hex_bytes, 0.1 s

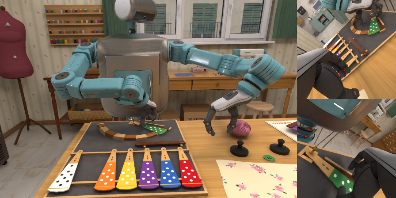R -2 355 745, 6 100 0, 59 -3 81, 28, tips 16 17 107, 16 77 107, 6 43 74. L 230 281 540, 0 100 -1, 100 0 4, 41, tips 15 -19 124, 21 -75 125, 4 -75 125. Base. Camera 385, 0 30 95, 100 1 0

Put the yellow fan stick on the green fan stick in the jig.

7FC80578E800800800B4F80080080080080080080080080080080080080080080090E800800800800800800800800800800800800
